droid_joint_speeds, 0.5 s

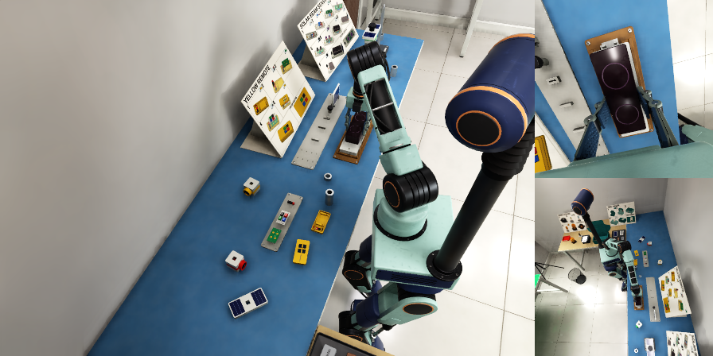R joints 60 53 -24 88 28 45 9, 166 -542 857, 0 -1 -100, -97 24 -1, 55. Torso joints 397. Base. Camera 208 700 2036, 18 -61 -77, -98 -19 -8

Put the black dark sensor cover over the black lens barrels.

[-0.01, -0.05, -0.01, 0.04, 0.00, 0.00, 0.00, 0.49, 0.001, 0.000, 0.000, 0.000]
